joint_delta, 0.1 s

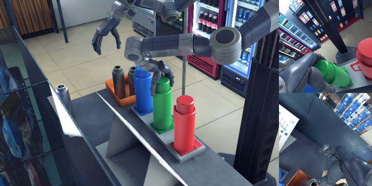R joints 58 53 -60 90 42 -77 11, 567 -325 302, 0 0 -100, 100 2 0, 79, tips 15 0 124, 21 94 125, 4 93 125, -12 94 122, -28 94 107. L joints -10 70 -72 32 95 -103 -124, 464 -40 215, 0 0 -100, 97 24 0, 85, tips 15 3 124, 21 -96 125, 4 -97 125, -13 -97 122, -27 -96 107. Torso joints 796. Base. Camera 955 801 844, -35 -75 -55, -89 45 -6

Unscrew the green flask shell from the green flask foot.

R499500500501499499502501t500500500i500500500m500500500r500500500l500501500 L441517483424475456363490t500495500i500505500m500505500r500505500l500505502 B500500500
